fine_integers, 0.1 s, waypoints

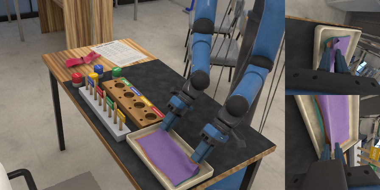R 503 225 45, 62 8 -78, 77 10 63, 15. L 478 413 47, 62 8 -78, 77 10 63, 15. Base. Camera 992 987 790, -37 -74 -56, -91 41 6
50268,22535,4507,17180,19632,6922,1501,47805,41312,4710,17205,19627,6933,1550,0,0,0

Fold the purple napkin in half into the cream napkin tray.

49398,22488,6209,17590,20161,6179,1501,46950,41294,5925,17610,20084,6351,1549,-1,-1,1
